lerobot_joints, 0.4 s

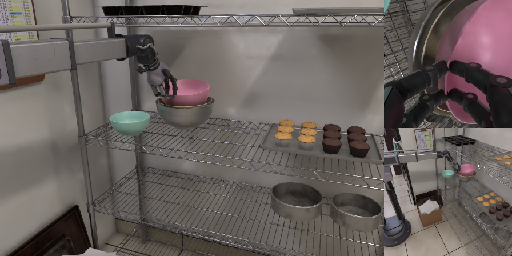R joints -79 150 182 -1 -54 1, 234 940 158, 13 58 -80, 15 79 59, 0, tips 19 -5 146, 18 9 147, -18 8 147, -18 -7 145. Torso joints 836. Camera 783 -200 448, -35 88 -32, 93 37 -1
{"j1.pos": -79.2, "j2.pos": 150.2, "j3.pos": 181.6, "j4.pos": -1.3, "j5.pos": -53.6, "j6.pos": 0.5, "grip.pos": 0, "thumb_x.pos": 19.2, "thumb_y.pos": -5.3, "thumb_z.pos": 146.0, "index_x.pos": 18.4, "index_y.pos": 9.0, "index_z.pos": 147.4, "middle_x.pos": -18.4, "middle_y.pos": 7.8, "middle_z.pos": 147.1, "ring_x.pos": -18.4, "ring_y.pos": -6.8, "ring_z.pos": 145.4, "t1.pos": 835.9}

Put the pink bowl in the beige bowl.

{"j1.pos": -79.5, "j2.pos": 162.6, "j3.pos": 193.9, "j4.pos": -2.1, "j5.pos": -60.6, "j6.pos": 1.2, "grip.pos": 0, "thumb_x.pos": 18.2, "thumb_y.pos": 2.5, "thumb_z.pos": 143.3, "index_x.pos": 19.4, "index_y.pos": -9.1, "index_z.pos": 138.4, "middle_x.pos": -17.4, "middle_y.pos": -9.2, "middle_z.pos": 139.1, "ring_x.pos": -17.4, "ring_y.pos": 5.1, "ring_z.pos": 140.5, "t1.pos": 835.9}
